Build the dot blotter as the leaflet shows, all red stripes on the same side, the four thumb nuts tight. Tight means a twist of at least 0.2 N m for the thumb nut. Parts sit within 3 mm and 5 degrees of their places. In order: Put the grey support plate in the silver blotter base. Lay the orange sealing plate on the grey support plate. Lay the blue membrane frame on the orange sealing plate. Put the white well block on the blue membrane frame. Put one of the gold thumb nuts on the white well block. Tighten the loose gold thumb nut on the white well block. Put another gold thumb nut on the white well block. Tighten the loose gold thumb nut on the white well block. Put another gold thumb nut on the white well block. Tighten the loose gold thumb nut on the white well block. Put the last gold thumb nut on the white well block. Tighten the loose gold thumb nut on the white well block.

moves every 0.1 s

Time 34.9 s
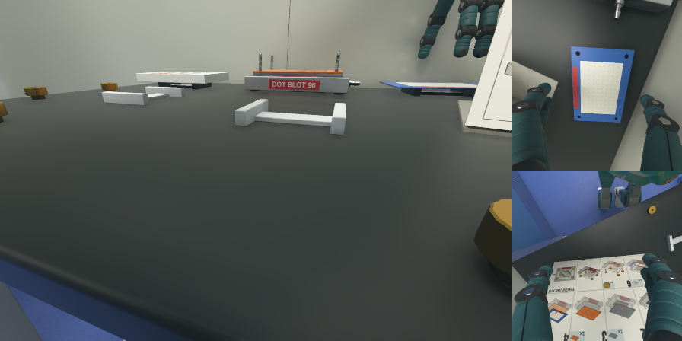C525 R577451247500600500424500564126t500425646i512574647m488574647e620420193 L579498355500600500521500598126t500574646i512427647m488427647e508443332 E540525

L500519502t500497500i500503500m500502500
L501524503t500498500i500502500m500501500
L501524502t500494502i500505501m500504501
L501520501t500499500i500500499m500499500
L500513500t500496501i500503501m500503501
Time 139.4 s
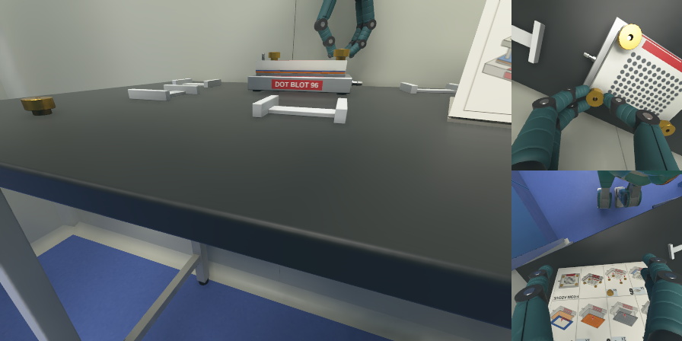C525 R573448245500600500423500564126t500425646i512574647m488574647e616417191 L542494380500600501401500489016t500516645i512482646m488484646e477439342 E540525

hold
hold
L500500500500512500500
L500500501500525500500
L501501501500539500500
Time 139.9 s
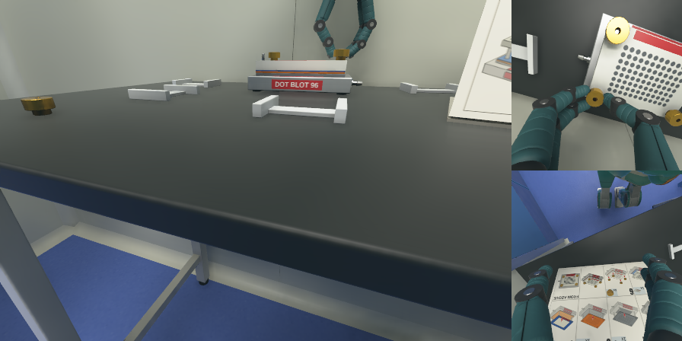C525 R573448245500600500423500564126t500425646i512574647m488574647e616417191 L542494380501600501400500507016t500516645i512482646m488484646e477440342 E540525

L501501501500549500500
L501501501500554500500
L501500501500555500500t500491497i500509497
L502500501500555500500m500505499
L502501501500556500500t500490496i500510496m500505498
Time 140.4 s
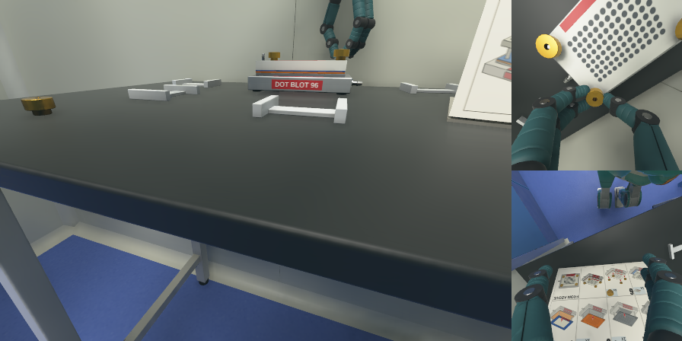C525 R573448245500600500423500564126t500425646i512574647m488574647e616417191 L543494381501600500459501591016t500516645i512482646m488485646e477442343 E540525

L502500500500556500500e503500499
L502500500500556500500
L502500500501555500500i500510497
L502500499501555500500
L501500499500555500500
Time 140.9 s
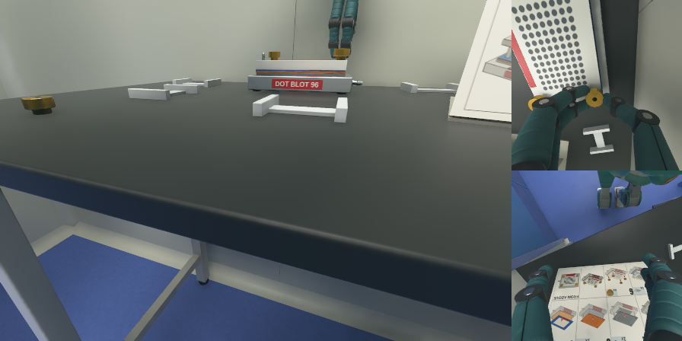C525 R573448245500600500423500564126t500425646i512574647m488574647e616417192 L543494380500600500558500582016t500516645i512482646m488484646e478443343 E540525

L501500499500555500500
L501500499500555500500
L501500499500553500500t500493498i500508498m500504499
L500500499500540500500t500498499i500503499m500502499
L500500500500524500500t500501500i500499500m500499500
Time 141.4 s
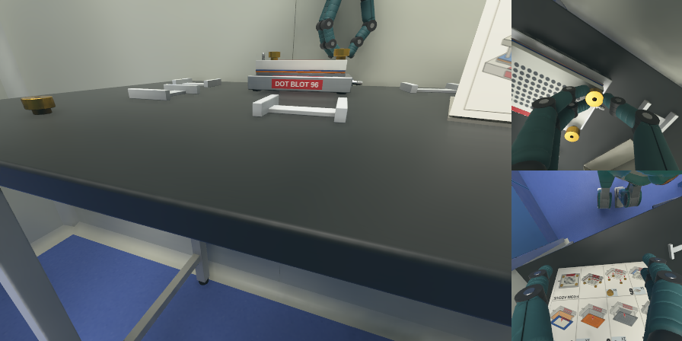C525 R573448245500600500423500564126t500425646i512574647m488574647e616417192 L543494380500600499600500508017t500516645i512481647m488484646e479444343 E540525

L500500500500501500500t500502500i500498500m500498500
L501500501500480500500t500503500i500497500m500497500
L500500501500462500500t500503500i500497500m500497500e500496499
L500500501500449500500t500503500m500497500
L500500501500444500500i500500499
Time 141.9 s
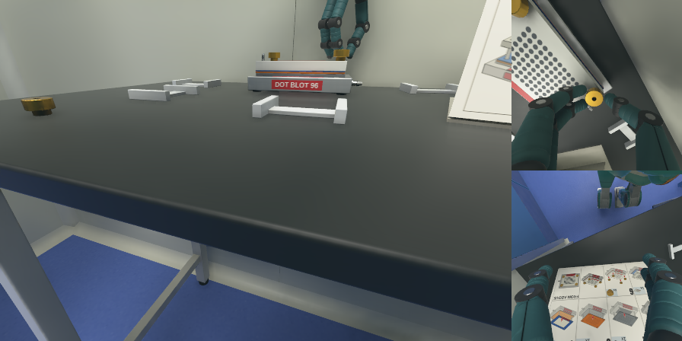C525 R573449245500600500423500564126t500425646i512574647m488574647e616417191 L544494380500600499579500562025t500520645i512477647m488479646e479444343 E540525

L499500501500444500500t500502500i500501500m500499500
L499500502500443500500t500502500
L499500501500444500500t500502500
L499500501500444500500
L498499501500444500500m500499500e498494499
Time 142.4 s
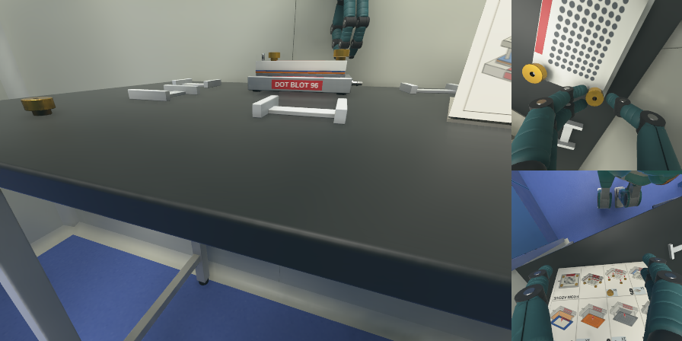C525 R573449245500600500423500564126t500425646i512574647m488574647e616417191 L543494381501600500496500600027t500522645i512478647m488479646e478443343 E540525

L498499500500444500500
L498499499500444500500
L499500499500444500500
L499500499500443500500t500496500i500504500m500504500
L499500499500443500500t500495500i500505500
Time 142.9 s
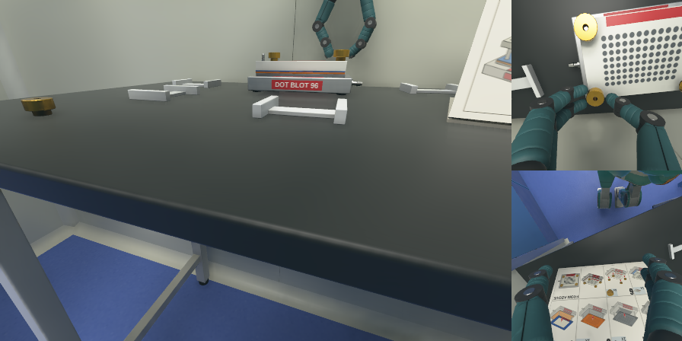C525 R573449245500600500423500564126t500425646i512574647m488574647e616417191 L542494380501600500407500536024t500521645i512480647m488480646e477441342 E540525

L499500499500446500500t500495500i500505500m500504500
L500500499500459500500t500495500i500505500m500504500
L500500499500475500500i500499500m500504500e499495498
L500500500500488500500t500499499i500501499m500499500
Lt500496498i500504498m500502499
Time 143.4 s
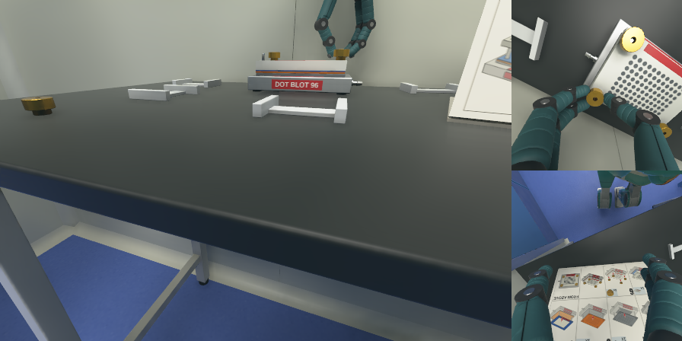C525 R573448245500600500423500564126t500425646i512574647m488574647e616417191 L542494380500600501401500483018t500518646i512482647m488483647e477439342 E540525

Lt500492497i500508498m500504498
Lt500495498i500505499m500503499
L500500500500502500500t500495498i500505499
L500500501500511500500t500494498i500506498m500503499
L500500501500524500500t500493498
L500500501500539500500i500507498
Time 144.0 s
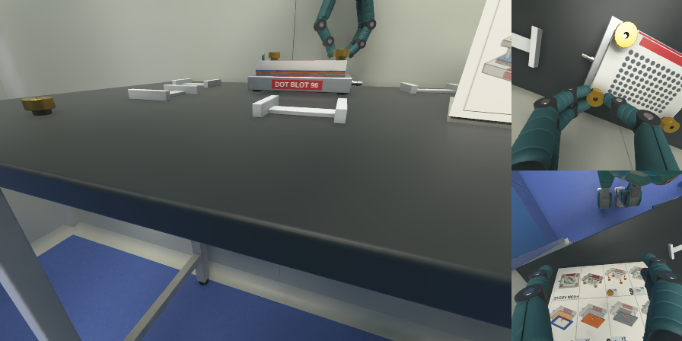C525 R573448245500600500423500564126t500425646i512574647m488574647e616417191 L542494380501600500400501501016t500517645i512483647m488484646e477439342 E540525

L501500502500550500500m500503499
L501500502500555500500
L501500501500556500500t500492497i500508498m500504499
L502500501500557500500t500491496i500509497m500505498
L502500501500557500500t500490496m500506498
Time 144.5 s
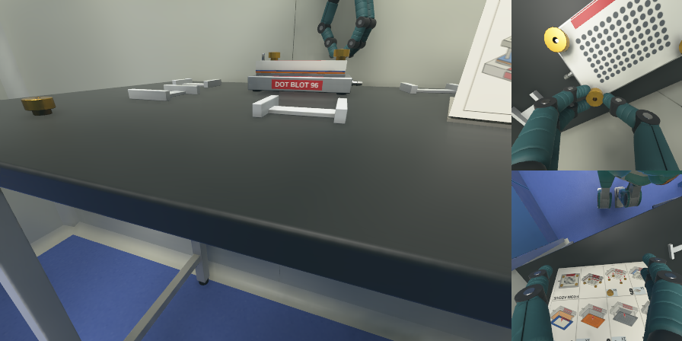C525 R573448245500600500423500564126t500425646i512574647m488574647e616417191 L542494380501600500446501584016t500516645i512483647m488484646e478442343 E540525

L502500500500557500500i500510496
L502500500500556500500
L502500500500556500500
L502499499501557500500e502499500
L502499499501556500500
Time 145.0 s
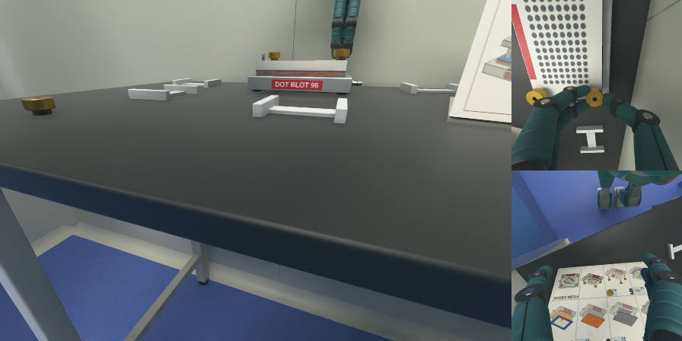C525 R573448245500600500423500564126t500425646i512574647m488574647e616417191 L543494380500600500546500589015t500516645i512483646m488484646e479443343 E540525

L502499499500557500500
L501499499500557500500
L501500498500554500500t500494498i500508498m500505499
L501500499500541500500t500498499i500503499m500502499
L500499499500523500500t500501500i500499500m500499500
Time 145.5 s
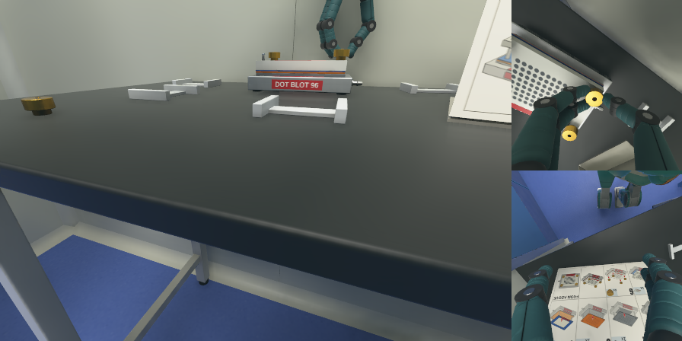C525 R573448245500600500423500564126t500425646i512574647m488574647e616417191 L543494380500600500598500518015t500516645i512483647m488484646e479444343 E540525

L500499500500501500500t500502500i500498500m500498500
L501500501500480500500t500503500i500497500m500497500
L500500501500462500500t500504500i500497500m500496500
L500500501500449499500t500503500e501495500
L500500501500444499500t500503500m500499500
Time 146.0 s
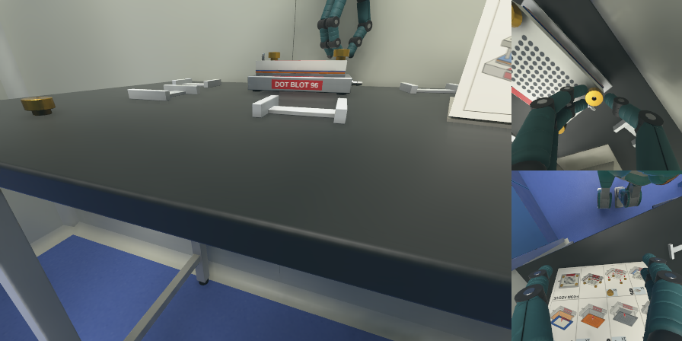C525 R573448245500600500423500564126t500425646i512574647m488574647e616417191 L544494380500600500584500554024t500520645i512478647m488479646e479443343 E540525

L499500501500444500500
L498500501500444500500t500502500
L499500501500443500500m500499500
L499500501500443500500
L499500500500443500500
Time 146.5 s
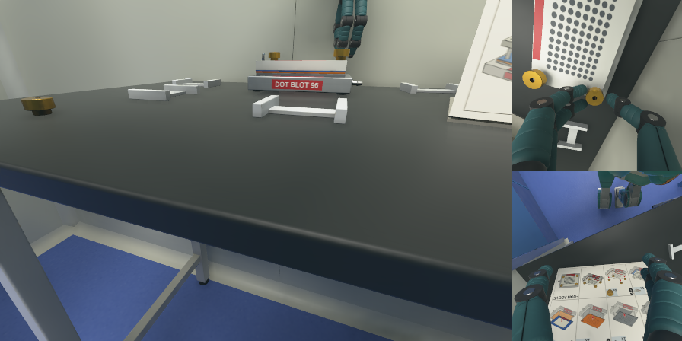C525 R573448245500600500423500564126t500425646i512574647m488574647e616417191 L543494380501600500495500600027t500522645i512478647m488479646e478442343 E540525

L498500500500444500500
L498500500500444500500e498495499
L498500500500444500500
L499500499500444499500t500496500i500505499m500503500
L499501499500443499500i500506499m500504500
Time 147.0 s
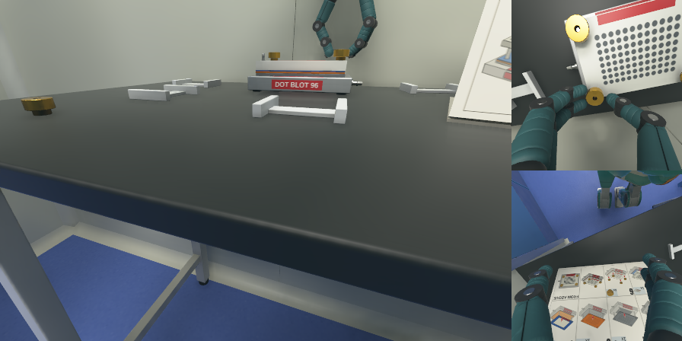C525 R573448245500600500423500564126t500425646i512574647m488574647e616417191 L542494380501600501411501545027t500522645i512479647m488479646e477440342 E540525

L499500499500446500500t500496500
L499500499500459500500t500496500i500505500m500504500
L500500499500475500500t500496500i500499500m500504500
L500500500500488500500t500501500m500504500
L500500500500496500500t500498499i500502499m500501500
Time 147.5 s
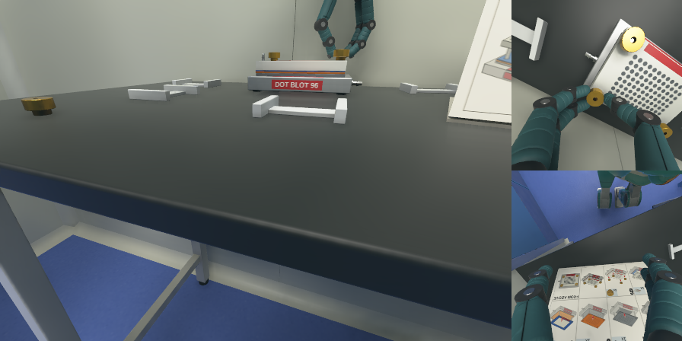C525 R573448245500600500423500564126t500425646i512574647m488574647e616417191 L542494380500600501401501483018t500518646i512482647m488483647e477440342 E540525

Lt500494498i500507498m500503499
Lt500492497i500508498
L500500500500502500500m500504498
L500500501500512500500
L500500501500524500500
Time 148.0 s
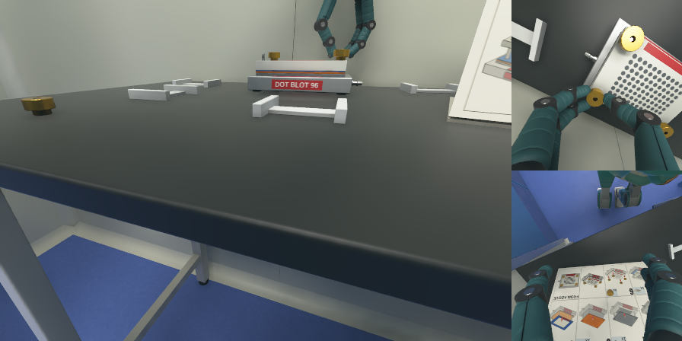C525 R573448245500600500423500564126t500425646i512574647m488574647e616417191 L542494380501600501401501489016t500517645i512483646m488484646e477440342 E540525

L500500501500539500500i500507498
L500500502500551500500m500503499e501500500
L501500502500556500500
L502500501500556500500t500493498i500508498m500504499
L502500501500557501500t500491497i500509497m500505498
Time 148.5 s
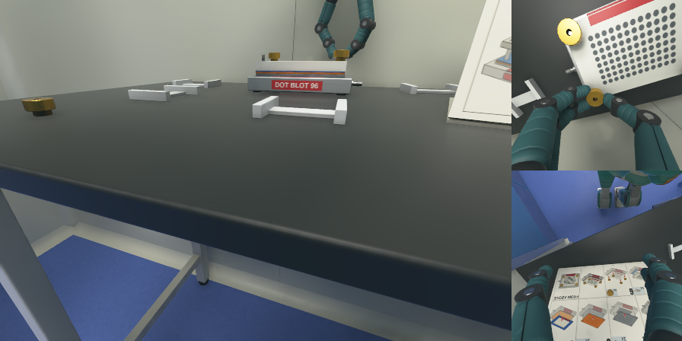C525 R573449245500600500423500564126t500425646i512574647m488574647e616417191 L542494380501600500430501571016t500516645i512483646m488484646e477441343 E540525

L502500501500557501500t500490497i500510497m500506498
L502500501500558500500
L502500500500556500500
L502500500500556500500
L502500499500557500500
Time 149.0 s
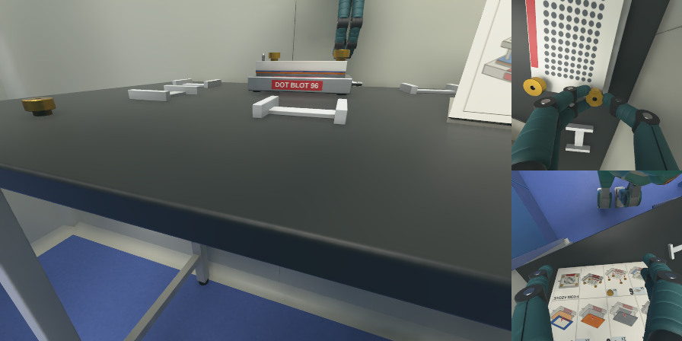C525 R573449245500600500423500564126t500425646i512574647m488574647e616417191 L543494380500600499528501596015t500516645i512483647m488484646e479443343 E540525

L502500499500557499500
L501500499500557500500
L501500499500557500500
L501500498500554500500t500494497i500508497m500505498e501498500
L501500499500541500500t500498499i500503499m500502499
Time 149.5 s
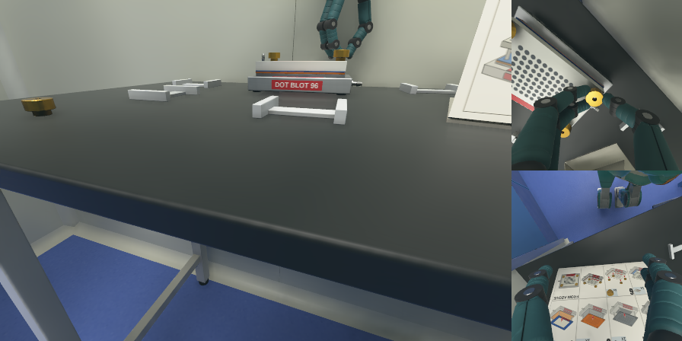C525 R573449245500600500423500564126t500425646i512574647m488574647e616417191 L543494380500600499594500533015t500515645i512483647m488484646e479444343 E540525

L501500499500524500500t500501500i500499500m500499500
L500500500500500500500t500502500i500498500m500498500
L500500501500480500500t500503500i500497500m500497500
L500500501500462499500t500504500i500496500m500496500
L500500501500450499500
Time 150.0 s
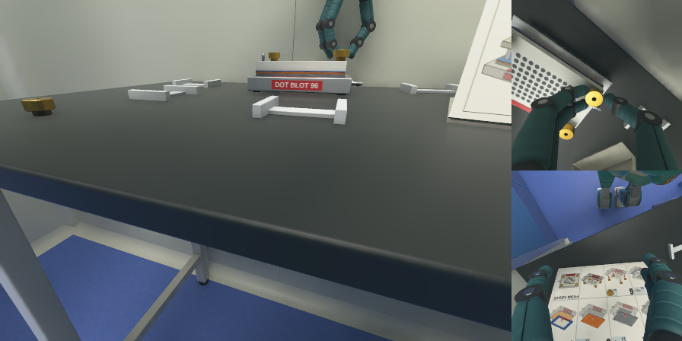C525 R573449245500600500423500564126t500425646i512574647m488574647e616417191 L544494380500600500594500533022t500519645i512479647m488480646e479444343 E540525

L499500501500444500500
L499500501500443500500t500502500i500500499
L499500501500443500500t500502500i500501500
L499500501500444500500
L499500501500444500500e500495499
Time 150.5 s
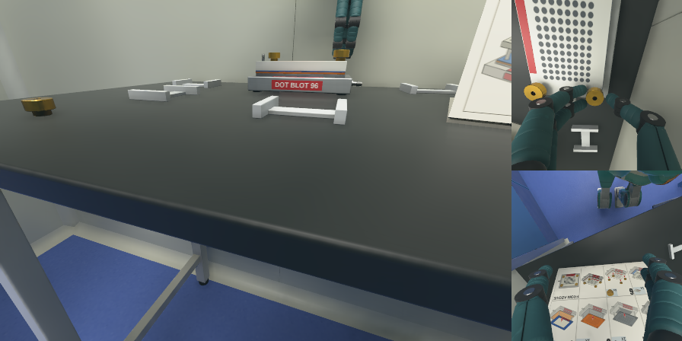C525 R573449245500600500423500564126t500425646i512574647m488574647e616417191 L543494380501600500517500598027t500522645i512478647m488479646e478443343 E540525

L499500501500444500500
L498499500500444500500
L498500500500444500500
L498500499500443500500
L499500499500444499500t500496500i500505499m500503500
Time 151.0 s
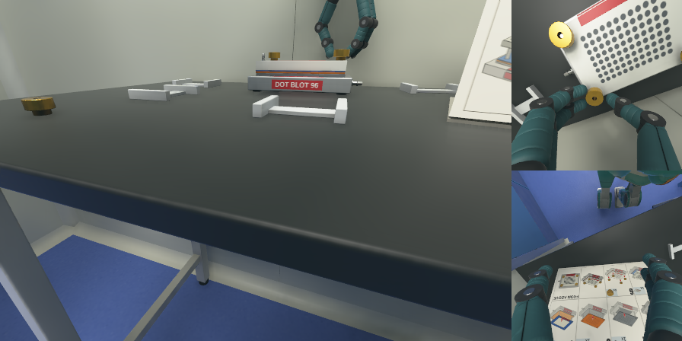C525 R573448245500600500423500564126t500425646i512574647m488574647e616417191 L542494380500600500423500564027t500522645i512478647m488479646e477441342 E540525

L500500499500443499500m500504500
L499500499500446500500t500496500i500505500e500495499
L499500499500460500500t500496500i500504500m500504500
L500500499500475500500t500496500i500499500m500504500
L500500500500487500500t500499500i500501500m500499500
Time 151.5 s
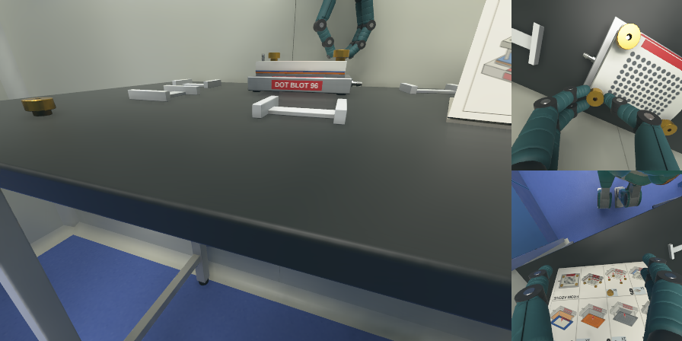C525 R573449245500600500423500564126t500425646i512574647m488574647e616417191 L542494380501600501401501488018t500518645i512483647m488483646e477440342 E540525

Lt500496498i500504498m500502499
Lt500494497i500507498m500504498
Lt500496498i500505498m500503499
L500500500500502500500t500494498i500506498m500504499
L500500501500512500500
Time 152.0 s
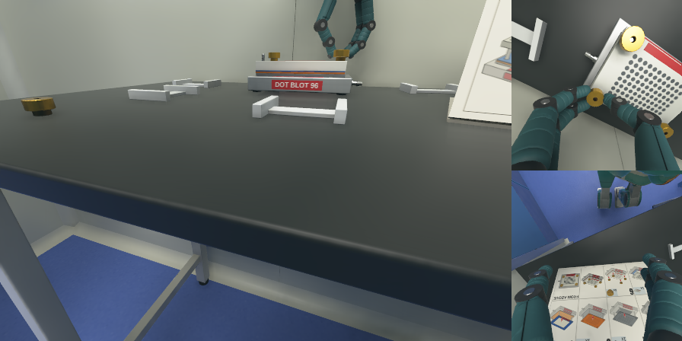C525 R573449245500600500423500564126t500425646i512574647m488574647e616417191 L542494380500600501401501487016t500517645i512483646m488484646e477440342 E540525

L500500501500524500500
L500500501500539500500
L501500501500550500500
L501500502500555500500
L501500501500556500500t500493498i500507498m500504499
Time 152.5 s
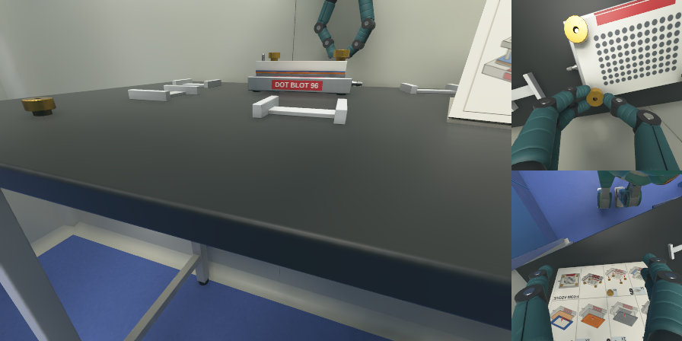C525 R573449245500600500423500564126t500425646i512574647m488574647e616417191 L542494380501600500417501556016t500517645i512483646m488484646e477441343 E540525

L502500501500556500500t500492497i500508498
L502500501500556501500t500491496i500509497m500506498e505499498
L502500500500557501500
L502500500500556500500t500492497
L502500500500556500500
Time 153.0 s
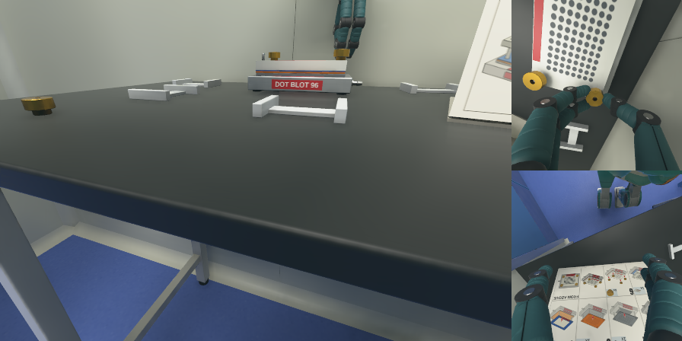C525 R573448245500600500423500564126t500425646i512574647m488574647e616417191 L543494380500600499518501598015t500516644i512483646m488484646e478442342 E540525

L502500499500557500500
L502500499500556500500
L502500499500556500500
L501500499500557500500
L501500499500554500500t500494498i500507498m500504499
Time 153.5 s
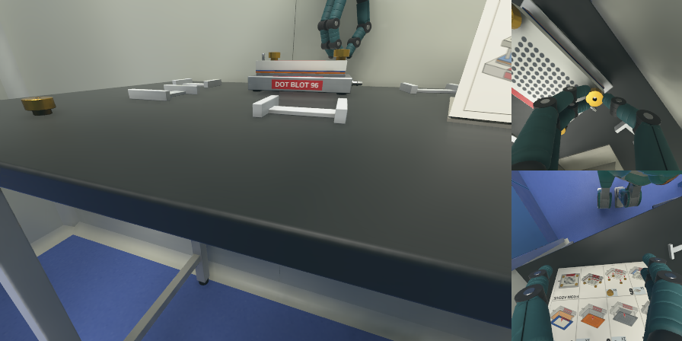C525 R573448245500600500423500564126t500425646i512574647m488574647e616417191 L543494380500600499594501534015t500516645i512483646m488484646e479444343 E540525

L501500499500541500500t500498499i500502499m500502499
L501500499500524499500t500501500i500499500m500499500
L501500500500501499500t500502500i500498500m500498500
L500500501500480500500t500504500i500497500m500497500
L500500501500462500500m500497500
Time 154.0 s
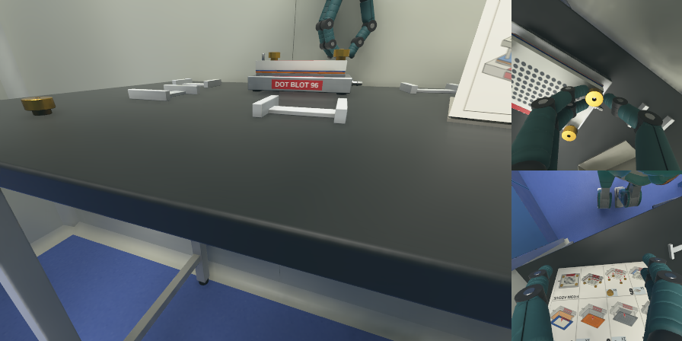C525 R573448245500600500423500564126t500425646i512574647m488574647e616417191 L543494380500600500597500526021t500519645i512480647m488481646e479445343 E540525

L500500501500450500500i500498500e501495499
L500500501500445500500
L499500501500444500500t500501500
L499500501500444500500t500501500
L499500501500443500500
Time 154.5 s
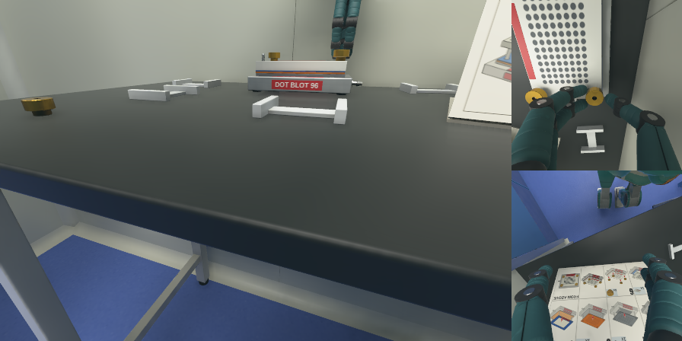C525 R573449245500600500423500564126t500425646i512574647m488574647e616417191 L543494380500600500537500593025t500521645i512478647m488480646e479443343 E540525

L498500501500444500500t500501500m500499500
L498500501500444500500t500502501
L498500500500443500500
L499500499500443500500e498495499
L499500499500443500500
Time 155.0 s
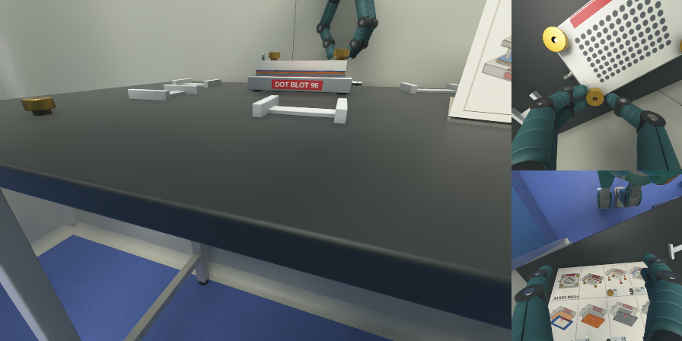C525 R573449245500600500423500564126t500425646i512574647m488574647e616417191 L542494380501600500430500572027t500523646i512478647m488479646e478442342 E540525

L499500499500443500500t500496500i500504500m500503500
L499500499500444500500t500495500i500505500m500504500
L499500499500446500500t500495500i500505500
L499500499500459500500t500495500i500505500m500504500
L499500500500474500500i500501500m500504500
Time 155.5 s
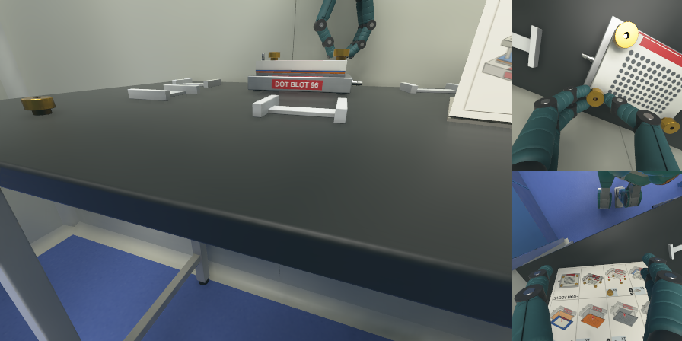C525 R573448245500600500423500564126t500425646i512574647m488574647e616417191 L542494380500600500400500490018t500518646i512483647m488483646e477440342 E540525

L500500500500487500500t500498499i500502499m500501500
Lt500495498i500504498m500502499
Lt500493496i500507497m500504498
Lt500493497i500506498
L500500500500502500500t500492497i500506498m500505498
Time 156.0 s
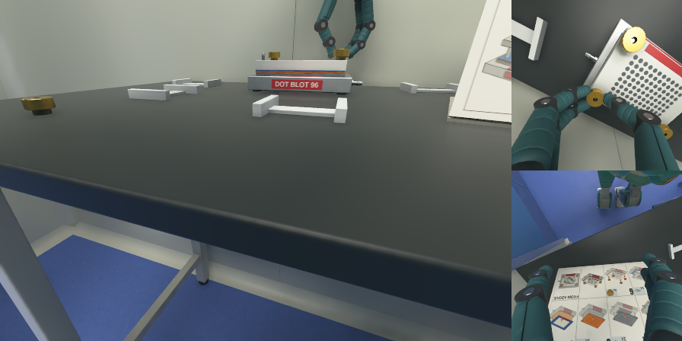C525 R573448245500600500423500564126t500425646i512574647m488574647e616417191 L542494380500600500401500483016t500517645i512484646m488484646e477440342 E540525

L500500501500512500500m500504499
L500499501500524500500
L500499501500539500500t500493498e500498499
L501500502500550500500
L501500502500555500500
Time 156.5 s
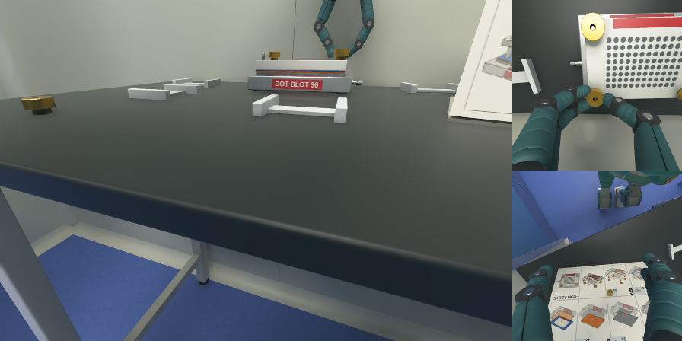C525 R573448245500600500423500564126t500425646i512574647m488574647e616417192 L542494380501600500407500537016t500516645i512483646m488484646e477440342 E540525

L501500501500556500500t500491497i500508498m500505499
L502500501500556500500t500490496i500509497m500506498
L502500501500556500500i500510497m500507498
L502500500500557500500
L502500500500557500500
